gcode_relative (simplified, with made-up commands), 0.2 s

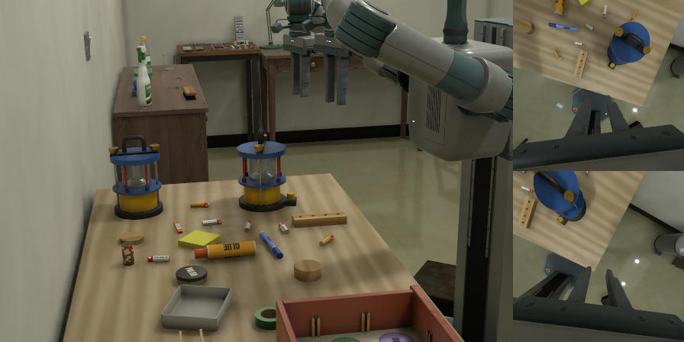R 382 -300 267, 0 0 -100, 16 -99 0, 35. L 384 -25 297, 1 0 -100, 30 -95 0, 35. Base. Camera 1108 1728 688, -26 -92 -30, -96 28 -3

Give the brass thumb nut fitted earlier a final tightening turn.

T2 G91 G1 X-0.5 Y0.0 Z-3.0
